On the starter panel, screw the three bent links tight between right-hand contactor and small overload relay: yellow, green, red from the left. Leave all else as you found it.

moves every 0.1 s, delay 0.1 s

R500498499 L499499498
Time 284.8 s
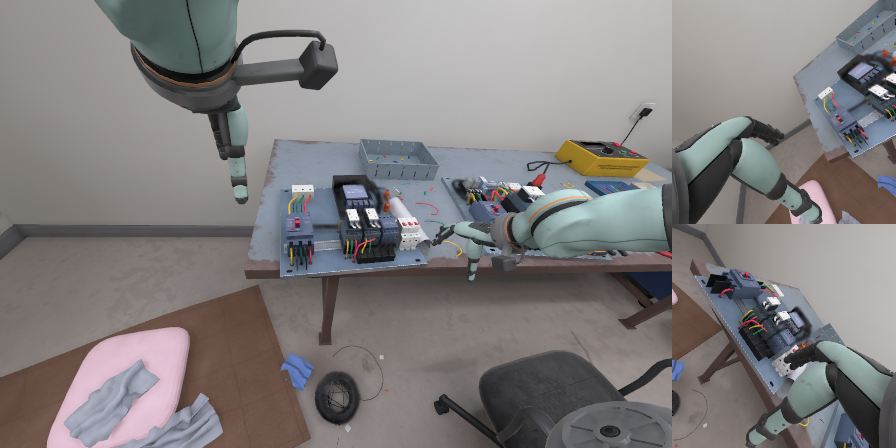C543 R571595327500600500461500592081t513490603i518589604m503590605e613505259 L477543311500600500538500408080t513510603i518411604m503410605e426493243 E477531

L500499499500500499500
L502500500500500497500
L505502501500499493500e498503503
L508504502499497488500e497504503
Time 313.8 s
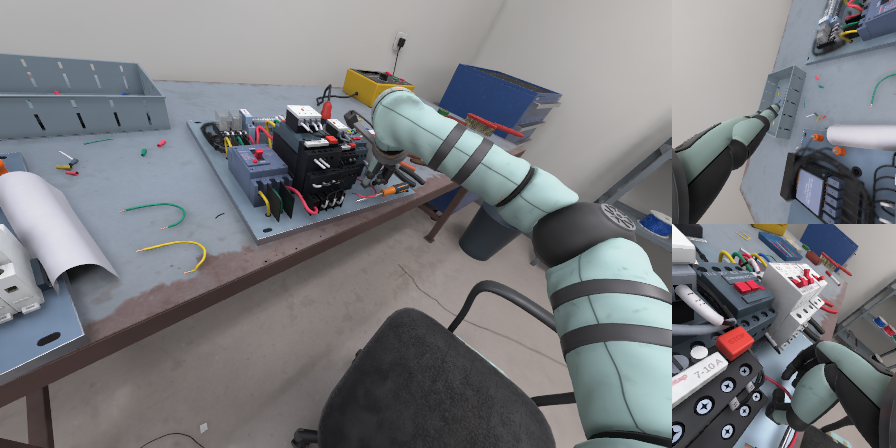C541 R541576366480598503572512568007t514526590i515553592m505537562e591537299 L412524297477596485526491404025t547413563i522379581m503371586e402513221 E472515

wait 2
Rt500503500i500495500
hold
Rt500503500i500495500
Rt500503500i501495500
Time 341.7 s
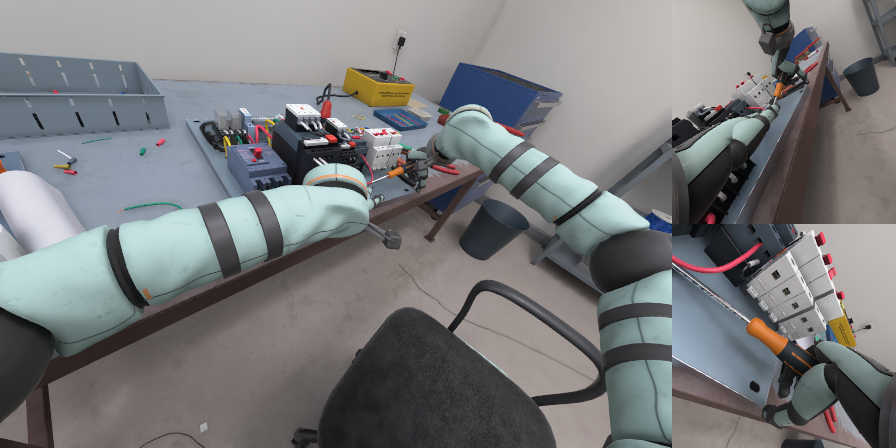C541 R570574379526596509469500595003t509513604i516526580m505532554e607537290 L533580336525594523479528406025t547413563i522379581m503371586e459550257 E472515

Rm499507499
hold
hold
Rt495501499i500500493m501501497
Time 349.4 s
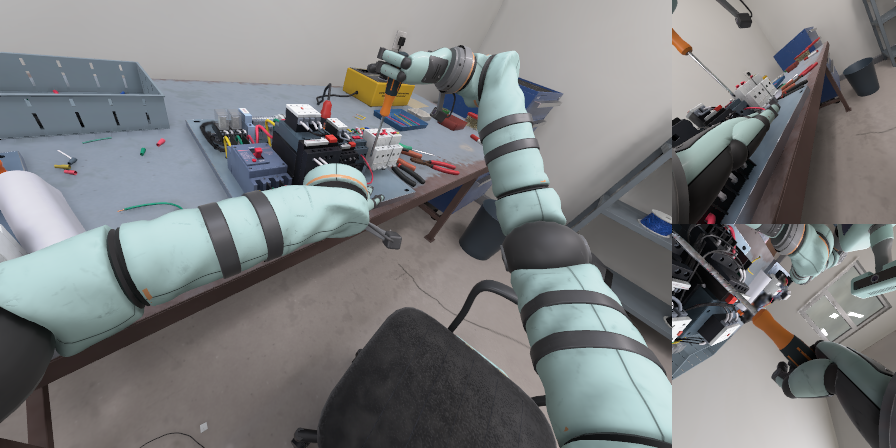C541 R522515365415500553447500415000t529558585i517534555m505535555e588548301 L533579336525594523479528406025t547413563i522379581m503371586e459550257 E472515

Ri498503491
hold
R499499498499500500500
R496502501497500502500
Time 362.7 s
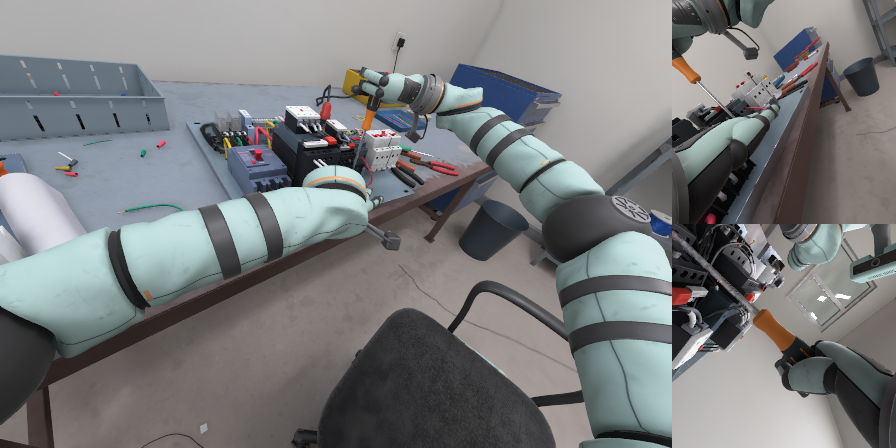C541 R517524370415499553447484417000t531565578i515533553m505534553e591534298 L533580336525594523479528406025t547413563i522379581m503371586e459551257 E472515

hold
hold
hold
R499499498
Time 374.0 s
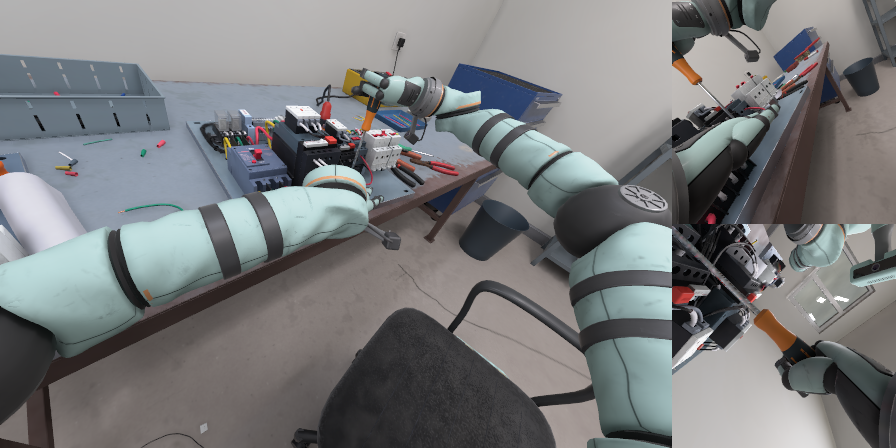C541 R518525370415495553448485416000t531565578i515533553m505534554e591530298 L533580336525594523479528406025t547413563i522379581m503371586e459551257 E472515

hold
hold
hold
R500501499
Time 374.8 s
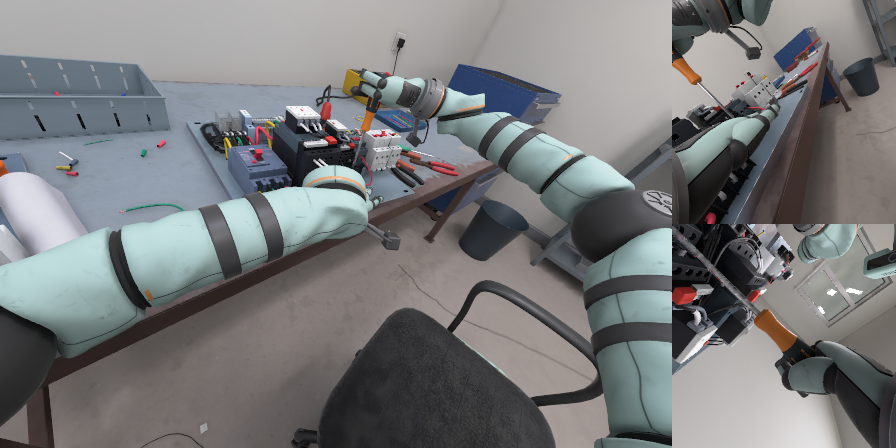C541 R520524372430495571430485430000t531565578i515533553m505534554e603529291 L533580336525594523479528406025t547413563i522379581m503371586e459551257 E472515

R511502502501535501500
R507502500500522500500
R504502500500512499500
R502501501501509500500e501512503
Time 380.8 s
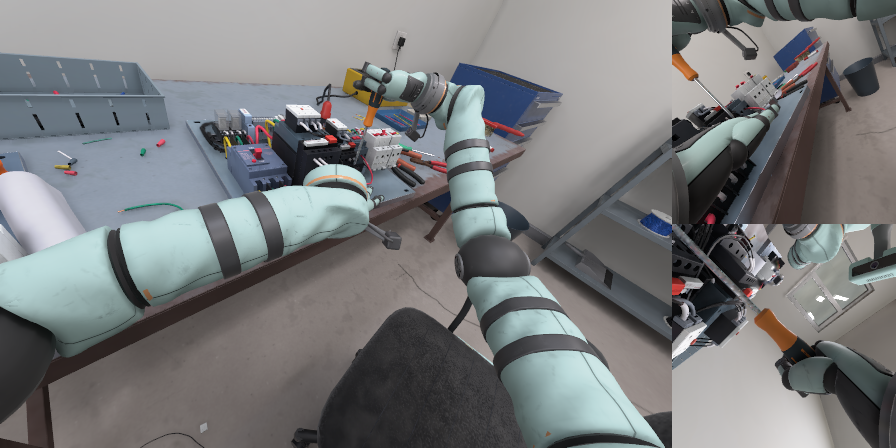C541 R518522369416494554448484416000t531565577i515533553m505534554e577559303 L533580336525594523479528406025t547413563i522379581m503371586e459550257 E472515

hold
hold
hold
R499499498
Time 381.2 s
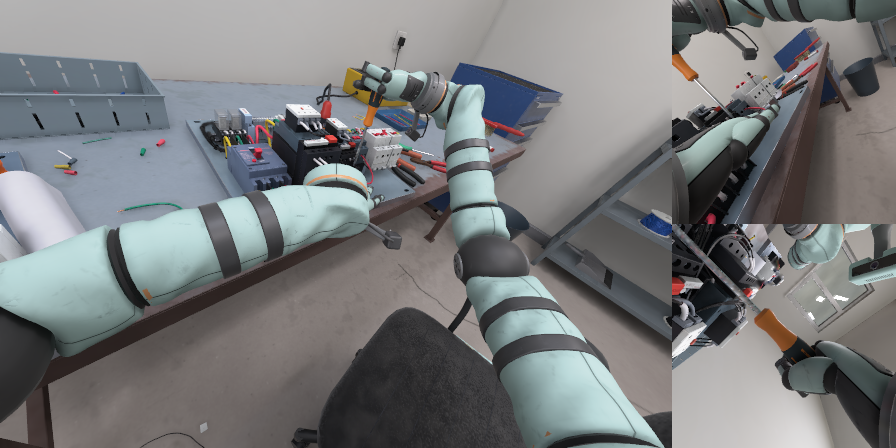C541 R518522369416494554448484416000t531565577i515533553m505534554e577559303 L533580336525594523479528406025t547413563i522379581m503371586e459550257 E472515

R499500498
R500501498e491502501
R500502498e490504501
R499504498e493504500
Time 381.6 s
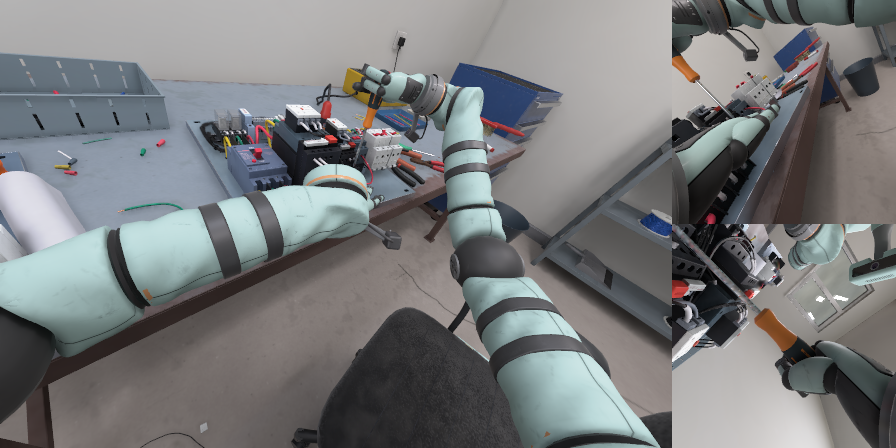C541 R518523369416494553448484416000t531565577i515533553m505534554e575561303 L533580336525594523479528406025t547413563i522379581m503371586e459550257 E472515

R499504498e494503500
hold
hold
hold
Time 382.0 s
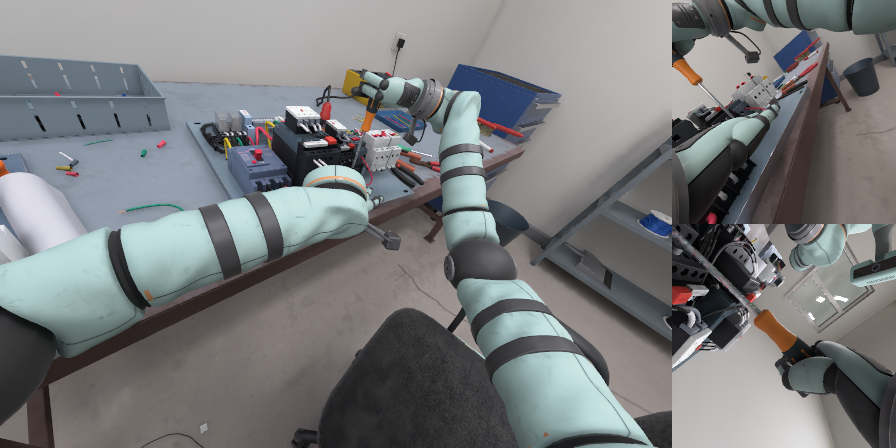C541 R518524370416494553448484416000t531565577i515533553m505534554e574562303 L533580336525594523479528406025t547413563i522379581m503371586e459551257 E472515

hold
hold
Re505499499
Re513496499
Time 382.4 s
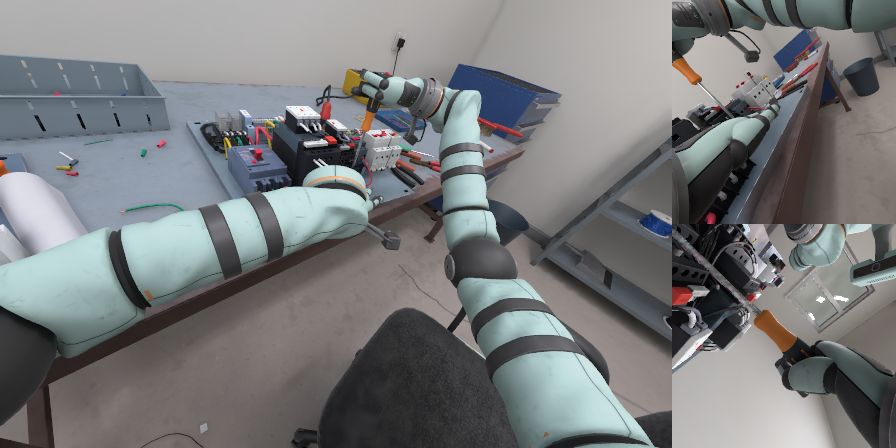C541 R518524370416495553448484416000t531565577i515533553m505534554e575561303 L533580336525594523479528406025t547413563i522379581m503371586e460551257 E472515

Re515493498
Re514492498
R502502500500508501500
R505503504500524500500e525528488
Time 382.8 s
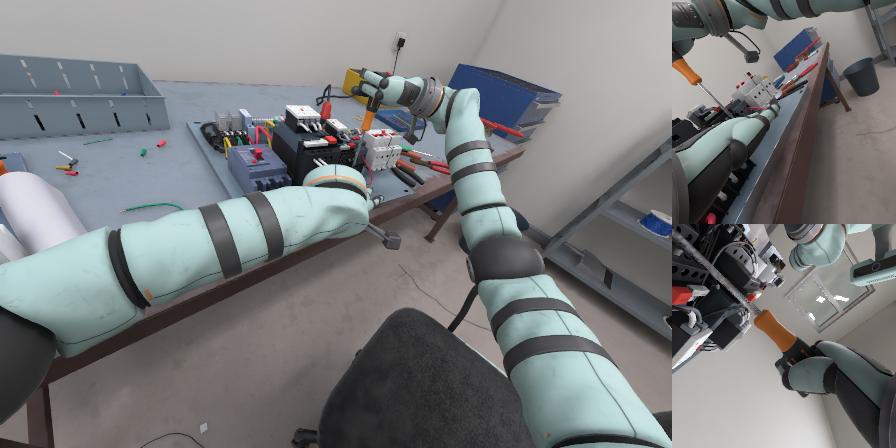C541 R518524370418495557444484419000t531565577i515533553m505534554e584559302 L533580336525594523479528406025t547413563i522379581m503371586e459551257 E472515

R510503507501537500500e533533482
R514502507501542501500
R512501504502537502500
R508501500503527502500
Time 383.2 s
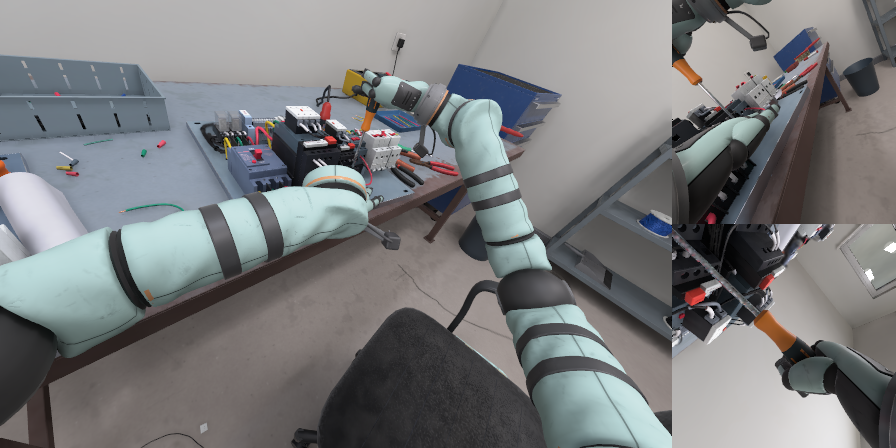C541 R524525375461496592409484461000t531565577i515533553m505534554e601564294 L533580336525594523479528406025t547413563i522379581m503371586e459551257 E472515

R505502498502519501500
R503502496502515500500e506498496
R503502497502515500500
R505503499502521500500
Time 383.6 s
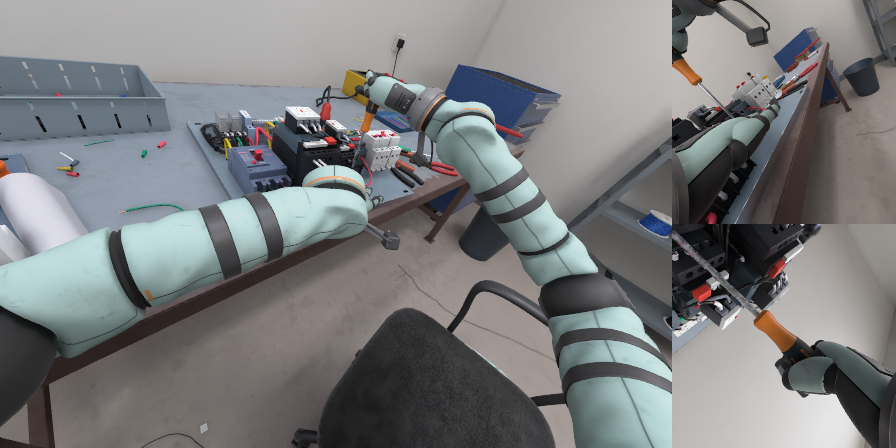C541 R527525374485495599402485484000t531565577i515533553m505534554e605562292 L533580337525594523479528406025t547413563i522379581m503371586e459551257 E472515

R509503499501531500500
R513503498501539500500
R513502495502543501500
R512502492502543501500
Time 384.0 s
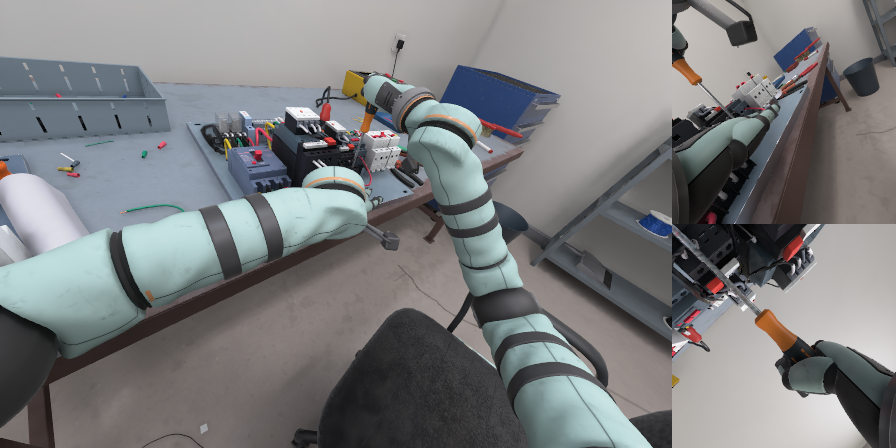C541 R534525374536495593407485535000t531565577i515533553m505534554e584578297 L533580337525594523479528406025t547413563i522379581m503371586e459551257 E472515

R510503490502543500500
R506502489502535499500
R501502492502519498500e480501501
hold
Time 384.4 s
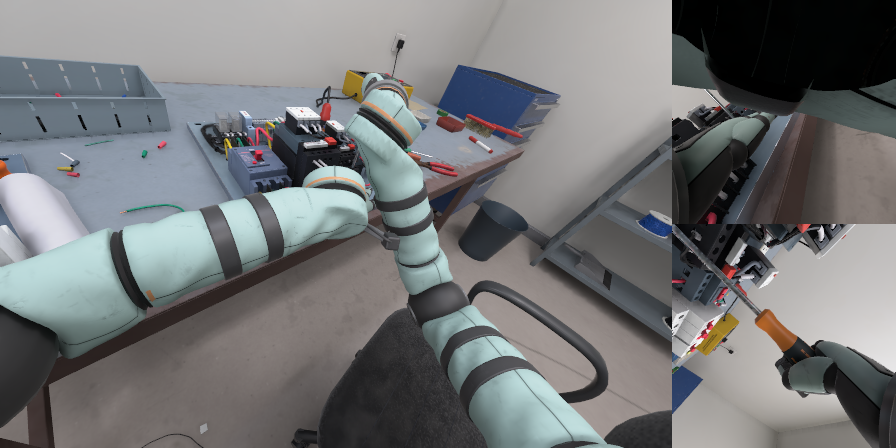C541 R539525369574495567433483572000t531565577i515533553m505534554e565581299 L533580337525594523479528406025t547413563i522379581m503371586e460551257 E472515

hold
R499502500
R499501500
R499500500
R500497500
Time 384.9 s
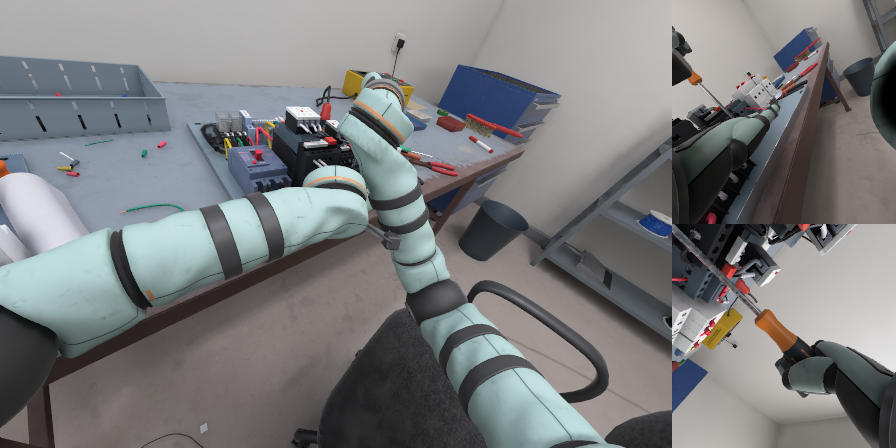C541 R539525369575495566434483573000t531565577i515533553m505534554e565581299 L533580336525594523479528406025t547413563i522379581m503371586e460551257 E472515

R499495499
R499492498
R500490498
R498493500500492499500
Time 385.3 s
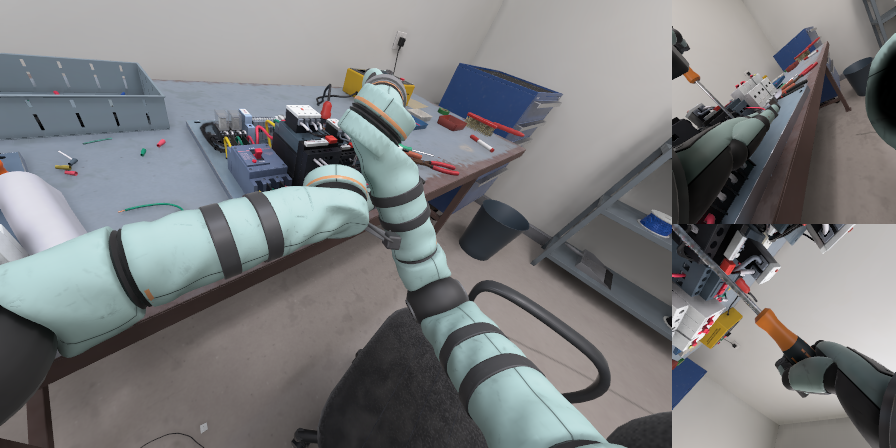C541 R539523369575493566434484573000t531565577i515533553m505534554e565579298 L533580336525594523479528406025t547413563i522379581m503371586e460550257 E472515

R494497505500476500500
R492499508500464500500
R490498507500459499500
R488498505500458499500
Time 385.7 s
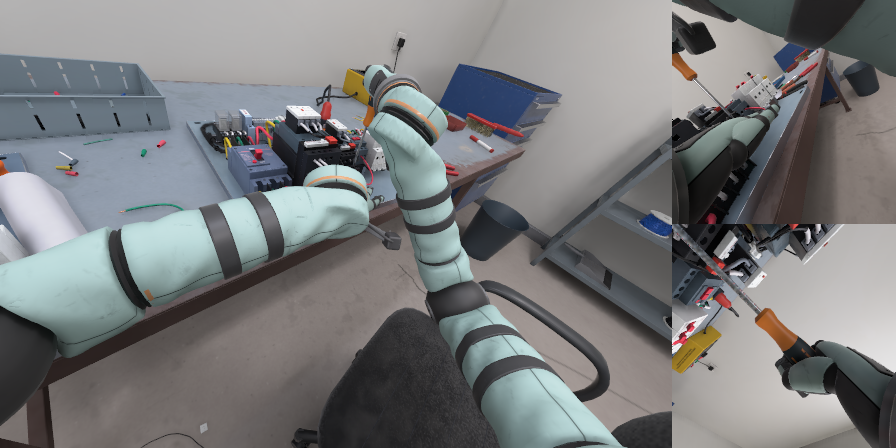C541 R535522372545493589411484543000t531565577i515533553m505534554e583577297 L533580336525594523479528406025t547413563i522379581m503371586e460551257 E472515

R486498502499458500500
R488498500499462500500
R491497499500472500500
R495498499500480501500
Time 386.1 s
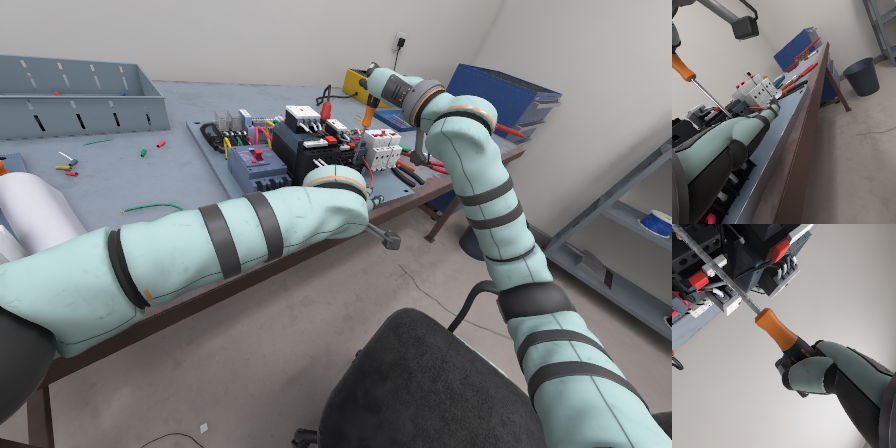C541 R527522374490493599402485489000t531565577i515533553m505534554e604561292 L533580336525594523479528406025t547413563i522379581m503371586e459551257 E472515

R497499500499484501500
R498497500499485500500
R494497498499479499500e470534514
R489500495499468500500e452537521
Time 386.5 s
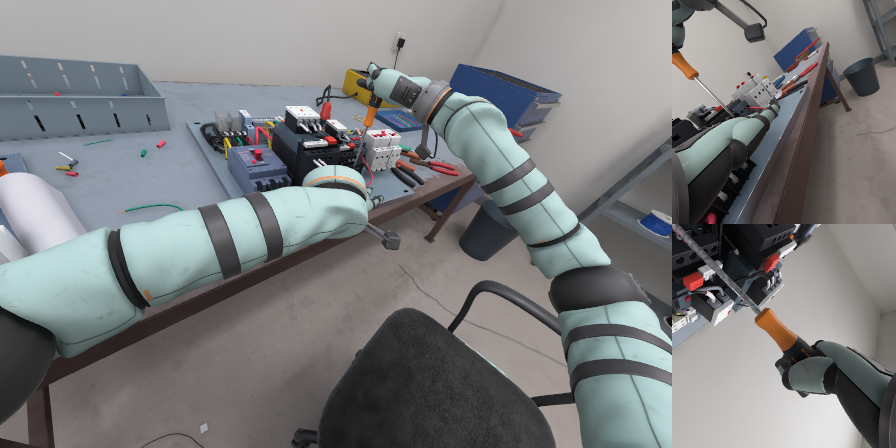C541 R525522375465494594408485465000t531565577i515533553m505534554e602560294 L533580336525594523479528406025t547413563i522379581m503371586e459551257 E472515

R487500493500461501500
R487496490501459501500e439491524
R489496489501466501500e444480520
R492499493500482500500e467485510
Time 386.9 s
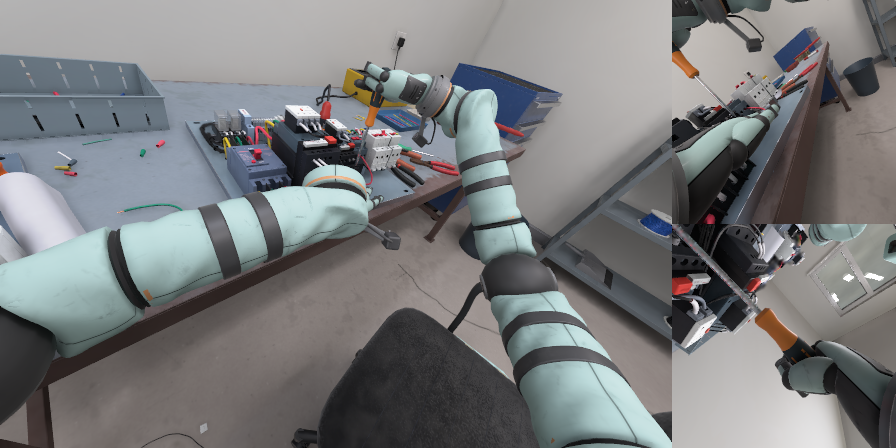C541 R519521371421493561441484421000t531565577i515533553m505534554e580559302 L533580336525594523479528406025t547413563i522379581m503371586e459551257 E472515

hold
hold
hold
hold
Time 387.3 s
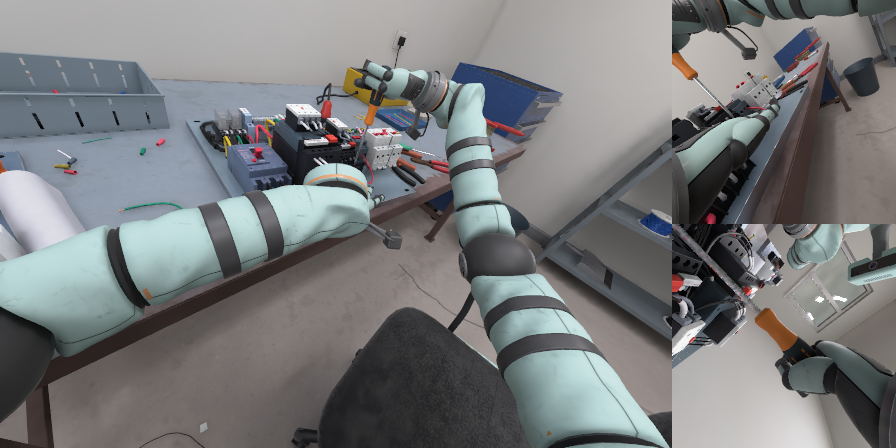C541 R518521369416493553448484416000t531565577i515533553m505534554e578558303 L533579336525594523479528406025t547413563i522379581m503371586e459550257 E472515

R498500498
R497502498
R498503498e492504500
R499503498e491505500
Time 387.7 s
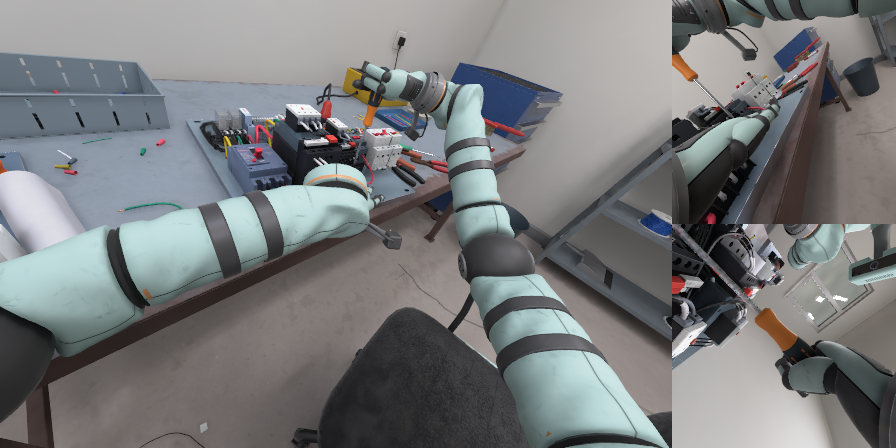C541 R517523370416494553448484416000t531565577i515533553m505534554e577559303 L533580336525594523479528406025t547413563i522379581m503371586e459550257 E472515

R499503497e492504500
R500503498e494504500
Re495502500
R499503500
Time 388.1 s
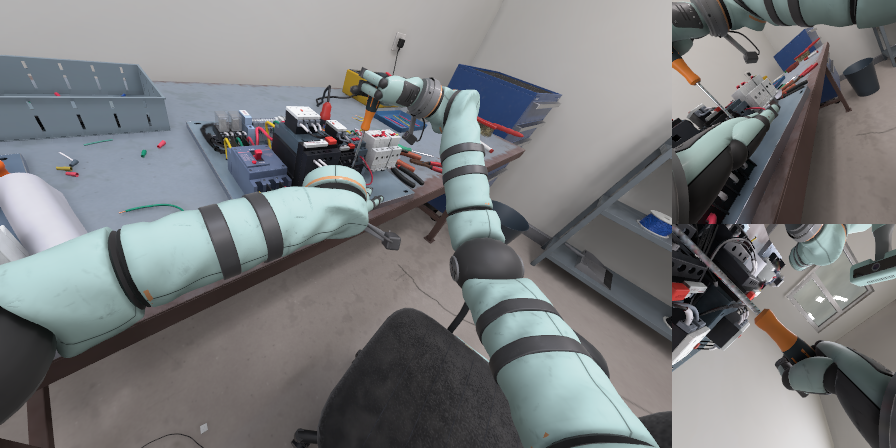C541 R517524370416494553448484416000t531565577i515533553m505534554e576561303 L533580336525594523479528406025t547413563i522379581m503371586e459551257 E472515

hold
hold
hold
R499500499
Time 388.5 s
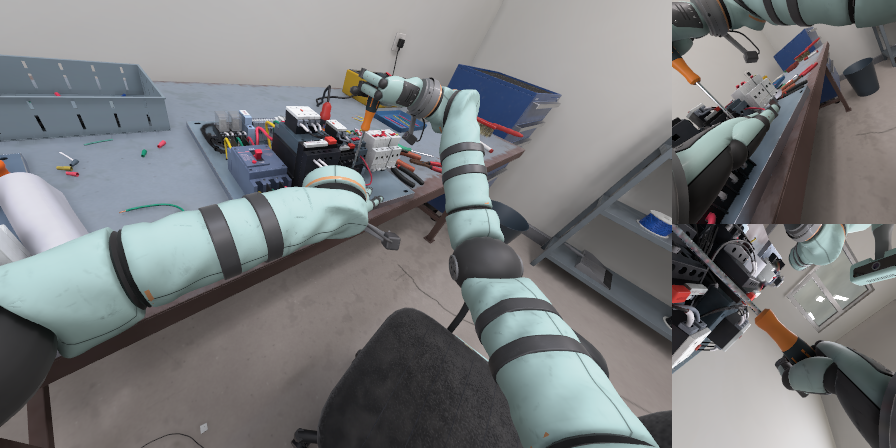C541 R517524370416495553448484416000t531565577i515533553m505534554e575561304 L533580336525594523479528406025t547413563i522379581m503371586e459551257 E472515

R499497499
R500495499e492500501
R500493498e491499501
Re493497501
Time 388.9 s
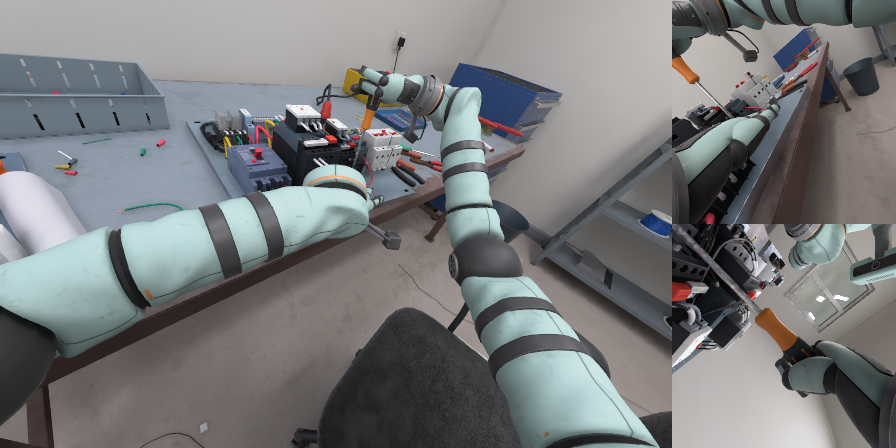C541 R517523370416494553448484416000t531565577i515533553m505534554e574560303 L533580336525594522479528406025t547413563i522379581m503371586e459550256 E472515

R500495498
hold
hold
hold
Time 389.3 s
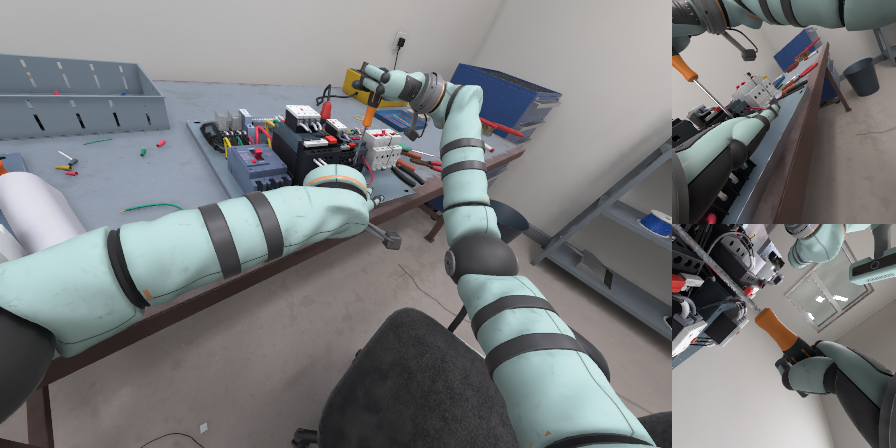C541 R517522370416494553448484416000t531565577i515533553m505534554e573560303 L533580336525594523479528406025t547413563i522379581m503371586e459551257 E472515

hold
R500498497
R500499497
R500501498
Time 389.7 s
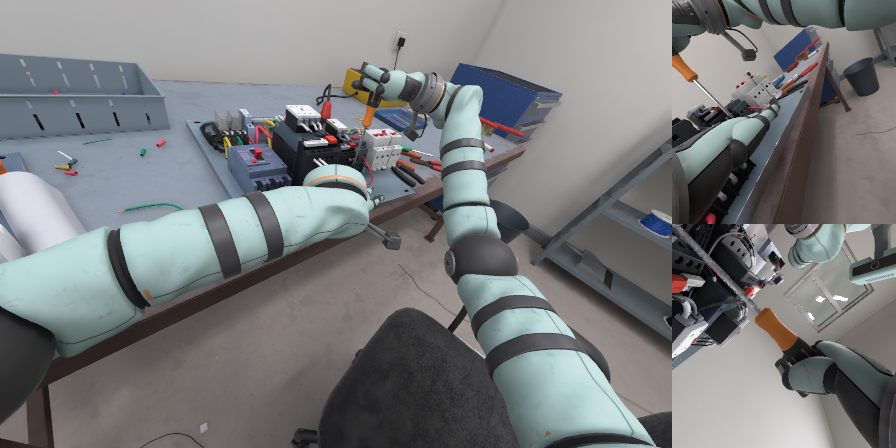C541 R517522370416494553448484416000t531565577i515533553m505534554e574560303 L533580336525594523479528406025t547413563i522379581m503371586e459550257 E472515

R500502498
R500503498
R499503498
R499501498
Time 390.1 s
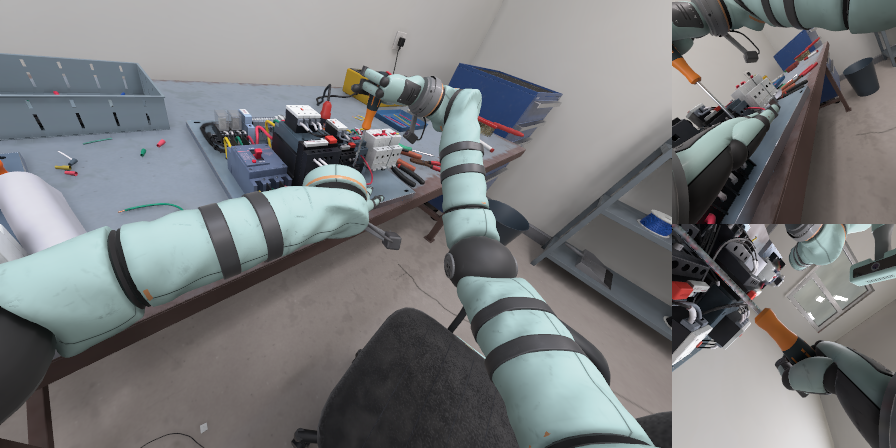C541 R518524370416494553448484416000t531565577i515533553m505534554e574561303 L533580336525594523479528406025t547413563i522379581m503371586e459550257 E472515

hold
hold
hold
hold
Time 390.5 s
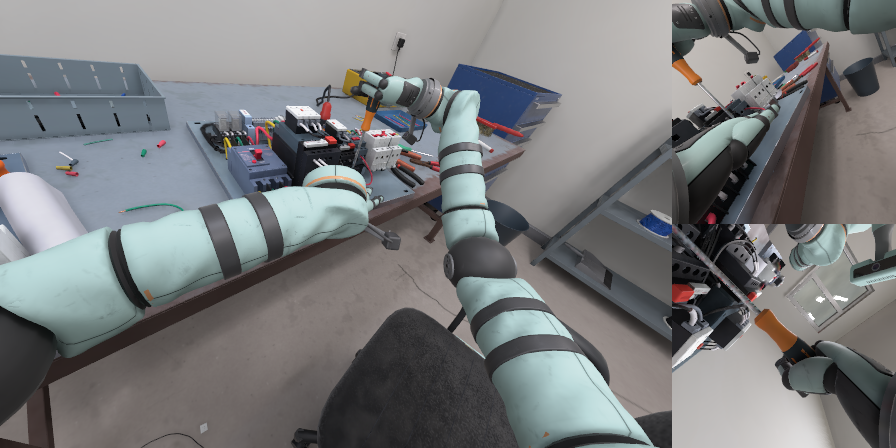C541 R517524370416494553448484416000t531565577i515533553m505534554e574561303 L533580336525594523479528406025t547413563i522379581m503371586e459551257 E472515

R504502503500516500500
R508503506500533500500
R512503506501539500500
R513503505502539501500
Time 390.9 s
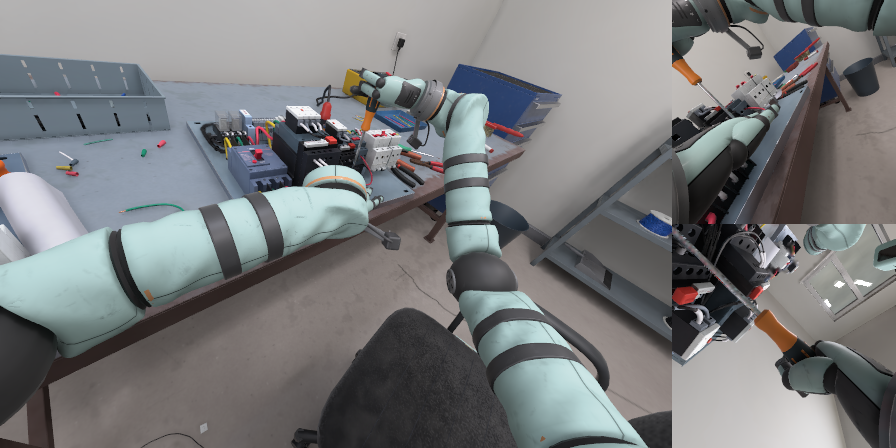C541 R520525373436496577425484436000t531565577i515533553m505534554e582573299 L533580336525594523479528406025t547413563i522379581m503371586e459551257 E472515

R512503503502539501500e519524485
R511502500503536501500e506521490
R507501499503523501500e498516494
hold
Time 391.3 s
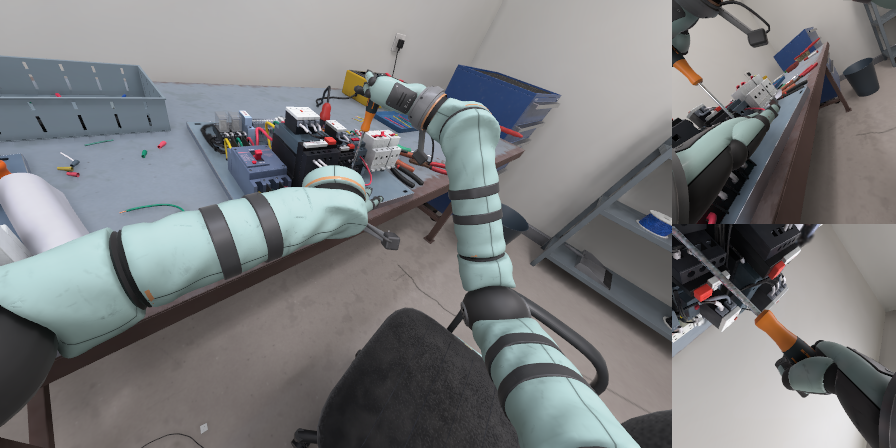C541 R527525375483495598403484483000t531565577i515533553m505534554e588579295 L533580336525594523479528406025t547413563i522379581m503371586e459551257 E472515

R500502499
hold
hold
Re504501498
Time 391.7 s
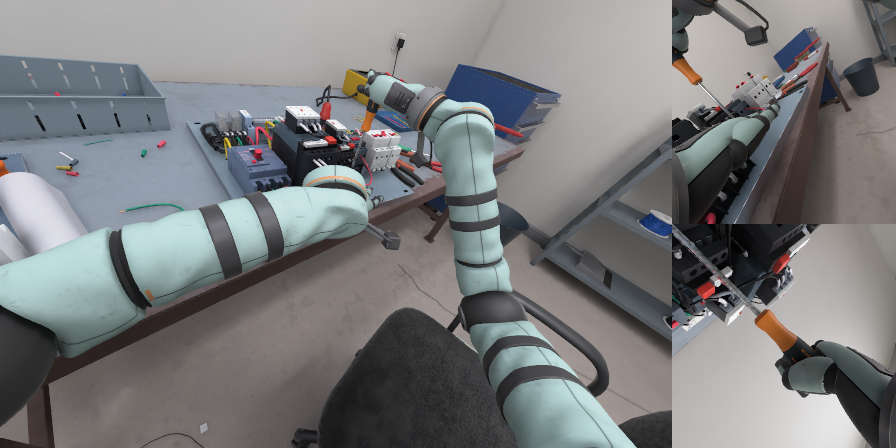C541 R528525375487495599402484486000t531565577i515533553m505534554e587579295 L533580336525594523479528406025t547413563i522379581m503371586e459551257 E472515

R499501499502500500500e518491497
Re529480496
Re531474495
Re527472494
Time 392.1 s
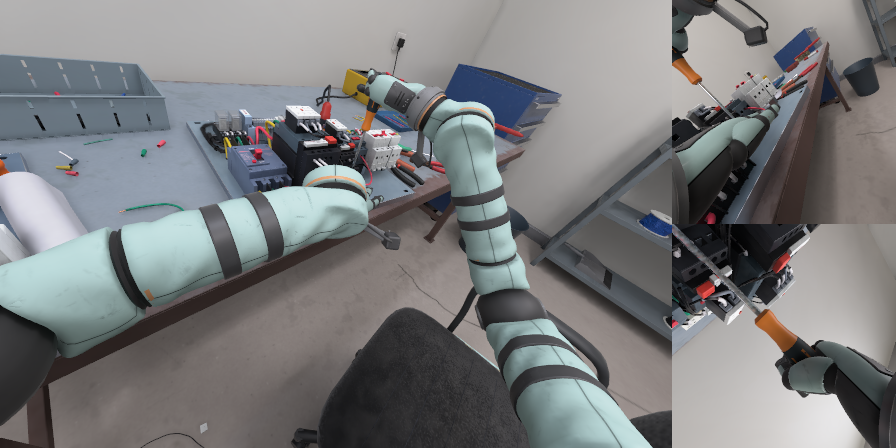C541 R528524375487495599402484486000t531565577i515533553m505534554e598571294 L533580336525594523479528406025t547413563i522379581m503371586e459551257 E472515

R499502498501501500500e521474495
R501503498501510499500e498503500
R506503498501523499500
R510503498501532499500
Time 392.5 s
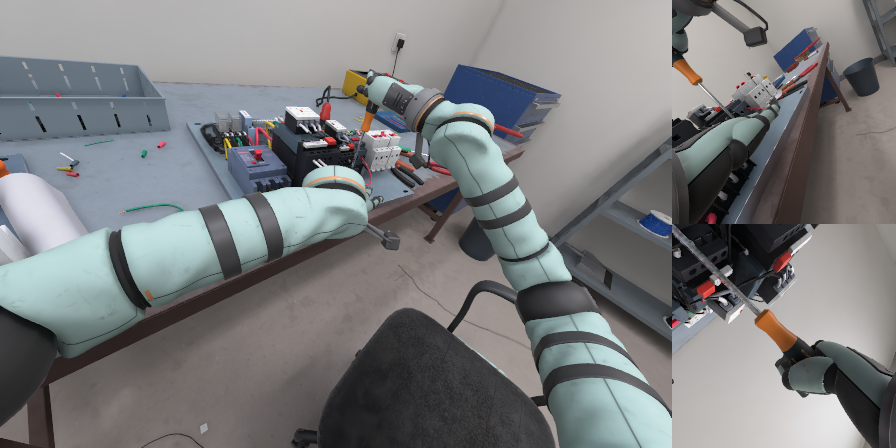C541 R528525375497495600401484497000t531565577i515533553m505534554e597571294 L533580337525594523479528406025t547413563i522379581m503371586e459551257 E472515

R511502497502535500500
R510502494502536500500
R510502492502536500500
R508502490502535500500
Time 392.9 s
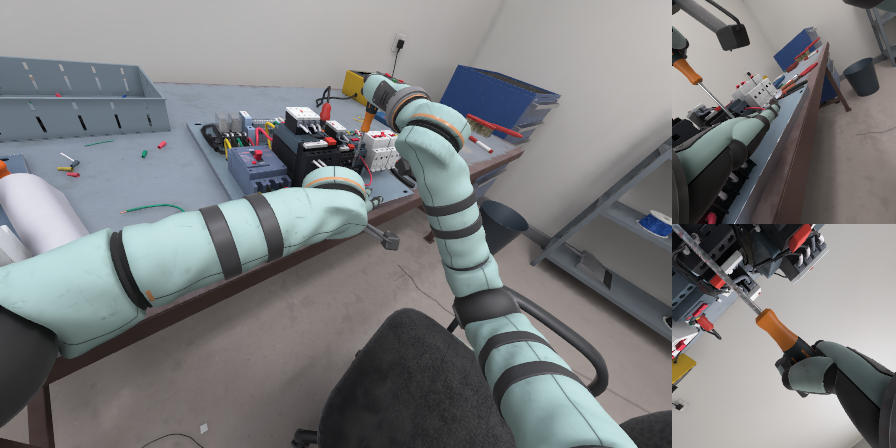C541 R535525373545495589412484544000t531565577i515533553m505534554e576581298 L533580337525594523479528406025t547413563i522379581m503371586e460551257 E472515

R506502489501535499500e455504503
R503502492501525499500e473499503
hold
R499501498
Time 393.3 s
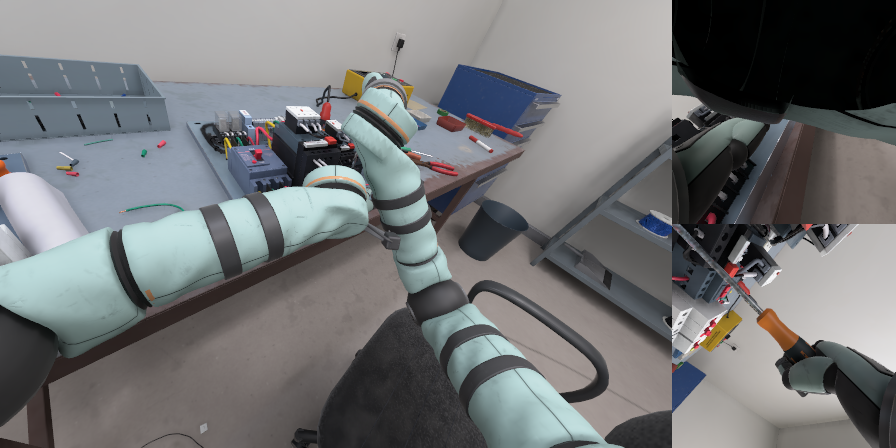C541 R539525369576495565435484574000t531566577i515533554m505535555e565580299 L533580336525594523479528406025t547413563i522379581m503371586e460551257 E472515

hold
hold
R499495500501497499500 L498501493
R501486502500489499500 L497503485
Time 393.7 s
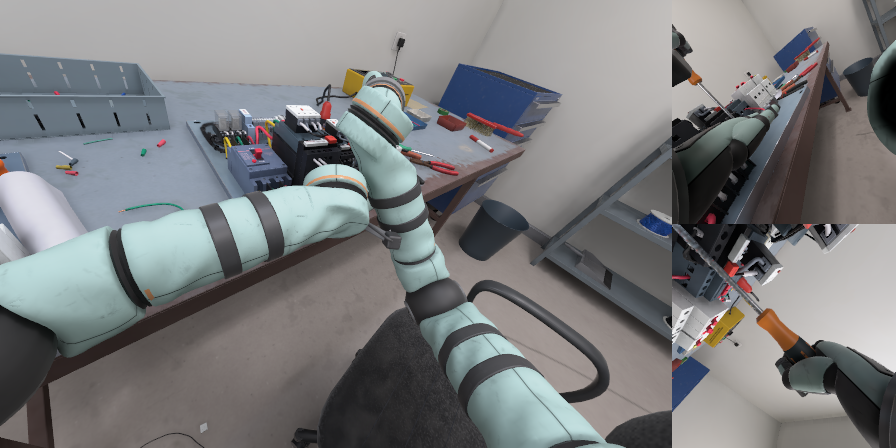C541 R539524369575494566434484574000t531566577i515533554m505535555e565580299 L533580336525594523479528406025t547413563i522379581m503371586e459551257 E472515

R502483504500481499500 L496496478497499501500
R502486506500474499500 L495486471492498502500e489487500
R502490508500470500500 L494478468487498504500
R502493511500469500500 L492472469484497505500
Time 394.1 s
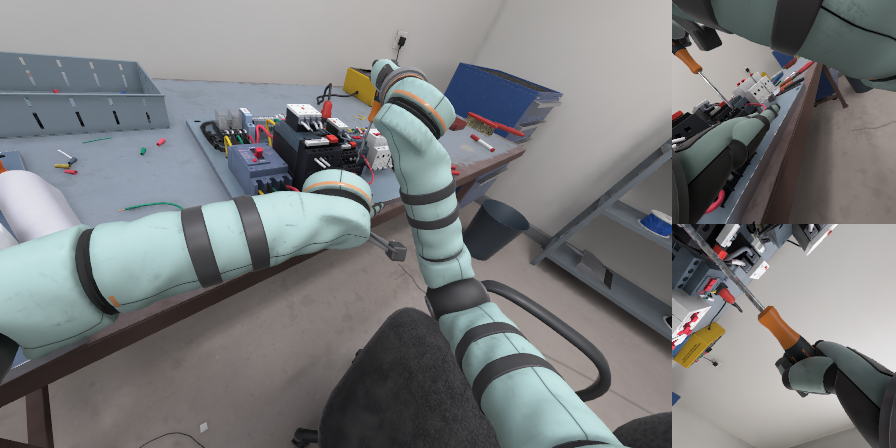C541 R539519372551493586414485550000t531566577i515533553m506534554e581576298 L531577326523596516480521404025t547413563i522379581m503371586e453546257 E472515

R501495512499469500500 L483467470485496506500
R499494511499468499500 L473463470487495507500
R495494510499469499500 L467462471490495507500
R494496511499473500500e523467495 L466464475493495506500
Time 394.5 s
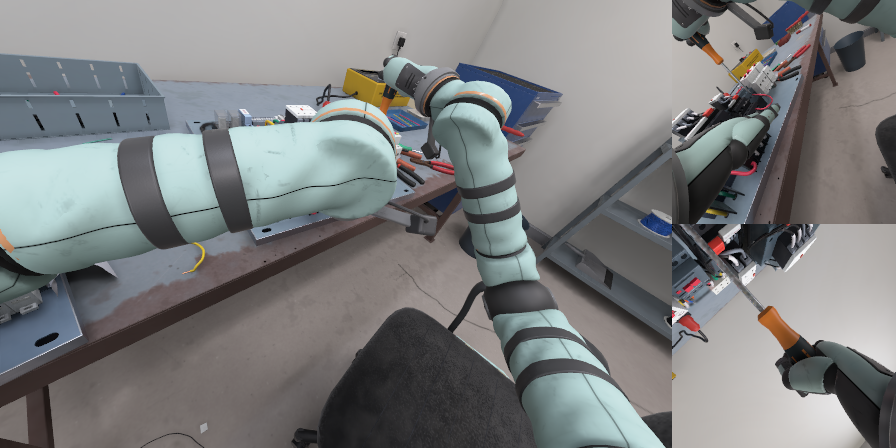C541 R537518378507494600401486506000t531566577i515533553m506534554e600564294 L522563312513599498486500401025t547413563i522379581m503371586e446533255 E472515

R494497514499474501500e497485505 L463466480495494505500
R491497517499472501500e469501516 L455468484496494505500
R486497515499470500500 L448470489497494505500
R482497512500468500500 L444472493499494504500
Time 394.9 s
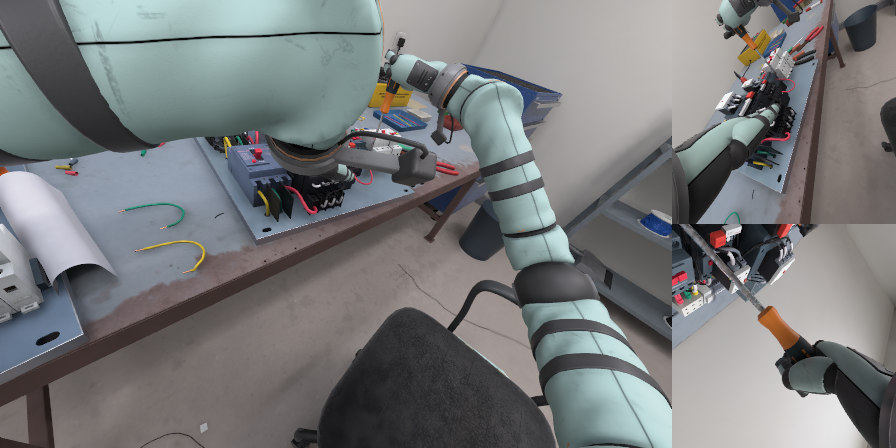C541 R532517385467497594407485467000t531566577i515533553m506534554e591560299 L504550305506600493495494400025t547413563i522379581m503371586e434522249 E472515

R484498509500472501500 L443474495501493503500
R487502507500480501500 L442475496502493503500
R491505504500488500500 L443476496501494504500
L443478496500494504500
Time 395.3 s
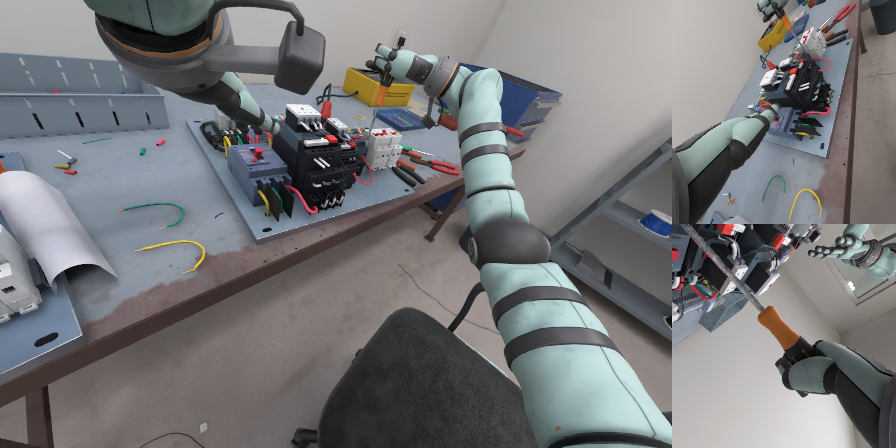C541 R525517389435495576425484435000t531566577i515533553m506534554e574545304 L479539303503600496505495400025t547413563i522379581m503371586e420517239 E472515

L443480495499494505500
L442482493499494506500
L442484491498494507500
R499499497 L442486490497495508500
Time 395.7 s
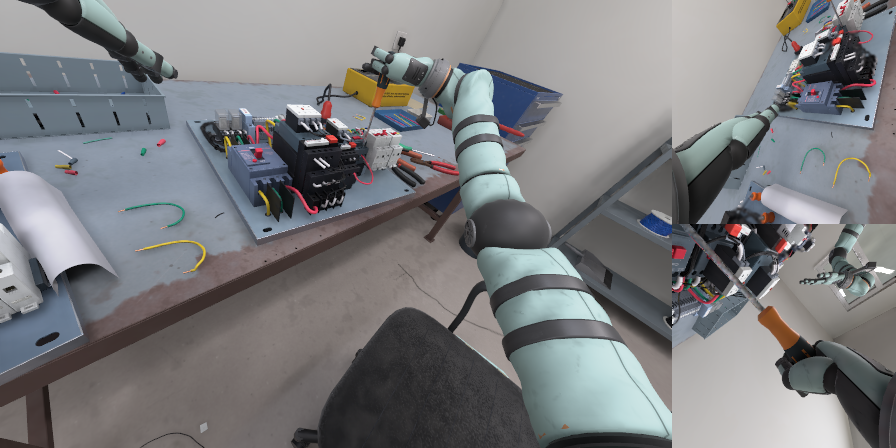C541 R525518390434495575427485434000t531566577i515533553m506534554e573544304 L454531301496600494514495401025t547413563i522379581m503371586e409514230 E472515

L442487490497495509500
L442487490497495509500
L442487490497495508500
L442487490496495508500
